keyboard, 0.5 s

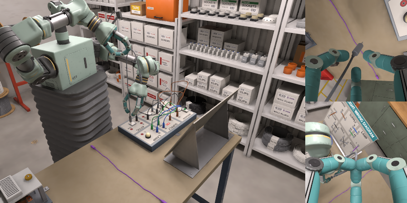R -101 295 916, 76 64 -5, -12 7 -99, 0, tips 0 -9 134, 6 3 134, -6 3 134. L -106 609 942, -30 90 -32, 61 44 66, 27, tips 0 21 146, 19 -11 146, -18 -11 146. Base. Camera 841, -1 50 86, 100 1 0

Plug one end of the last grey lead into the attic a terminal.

L> a8 f18 s4 x10 thumb 0 -3 -1 index -4 2 -2 middle 5 3 -2
